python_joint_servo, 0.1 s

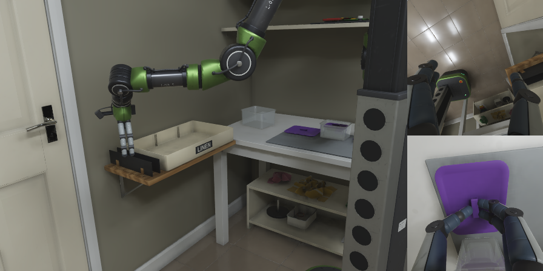R joints 62 5 56 -21 -24 -151, 268 -599 43, 0 0 -100, -26 96 0, 8, tips 0 -13 143, 12 13 145, -12 13 145. L joints 55 21 68 40 -77 103, 450 623 235, 2 1 -100, 96 -29 2, 126, tips 0 75 145, 12 -74 147, -12 -74 147. Torso joints 842. Base. Camera -596 1038 598, 78 -55 -30, -59 -81 -4
right.servo_j([1.077, 0.087, 0.986, -0.364, -0.413, -2.630])
right.gripper.move(0.008)
right.move_thumb(0.000, -0.013, 0.143)
right.move_index(0.012, 0.013, 0.145)
right.move_middle(-0.012, 0.013, 0.145)
left.servo_j([0.958, 0.370, 1.193, 0.690, -1.342, 1.798])
left.gripper.move(0.126)
left.move_thumb(0.000, 0.075, 0.145)
left.move_index(0.012, -0.074, 0.147)
left.move_middle(-0.012, -0.074, 0.147)
torso.move(0.842)
base.move(0.000, 0.000, 0.000)

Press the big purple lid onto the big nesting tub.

right.servo_j([1.066, 0.013, 1.222, -0.280, -0.570, -2.720])
right.gripper.move(0.000)
right.move_thumb(0.000, -0.003, 0.139)
right.move_index(0.012, 0.004, 0.142)
right.move_middle(-0.012, 0.004, 0.142)
